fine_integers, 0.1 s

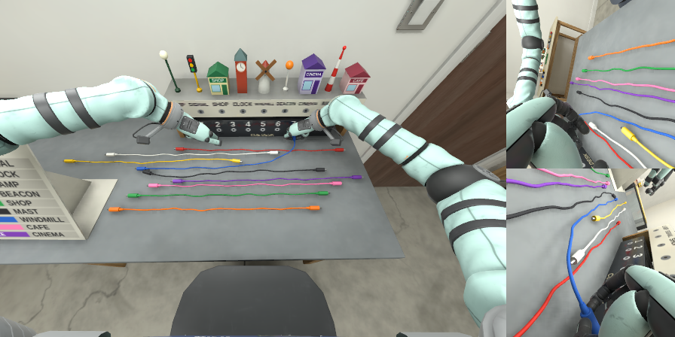R 612 -147 32, 36 1 -93, -2 100 1, 3, tips 14 26 90, 16 46 92, 5 38 52. L 513 131 122, 40 -14 -91, 33 95 0, 22, tips 13 -15 91, 13 -64 92, 5 -37 62. Base. Head 0 46. Camera 170 1 500, 55 0 -84, 0 -100 0
61221,-14675,3191,-206,27723,126,312,1424,2604,9038,1556,4574,9178,537,3778,5199,51302,13132,12197,4472,26728,-1031,2246,1348,-1511,9055,1345,-6362,9168,529,-3672,6235,0,0,0,25,7976

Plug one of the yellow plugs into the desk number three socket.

61732,-14658,3055,-164,27693,96,0,1521,3306,8686,1761,3675,8578,534,3780,5187,51743,11098,10143,7849,26045,-1791,2241,1340,-1542,9083,1305,-6417,9200,531,-3674,6246,2,4,2,55,7964
